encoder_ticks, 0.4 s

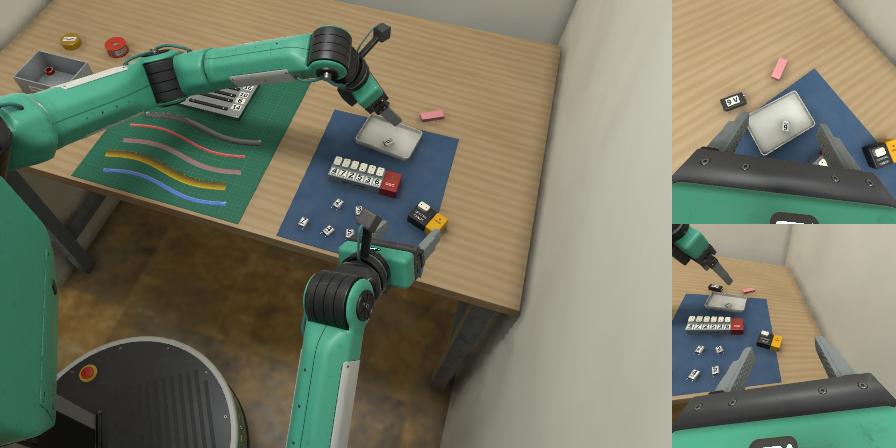R joints 55 23 -52 106 -146 58 3, 689 25 189, 70 58 -42, 71 -60 36, 80. L joints 58 43 -43 88 -138 84 37, 764 371 124, 56 10 -82, 17 -99 -1, 90. Torso joints 544. Camera 474 -360 896, 13 52 -85, 97 -26 -1
2669,2306,1461,3256,386,2705,2085,80,2703,2534,1563,3052,476,3000,2472,90,544

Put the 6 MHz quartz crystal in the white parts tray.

done
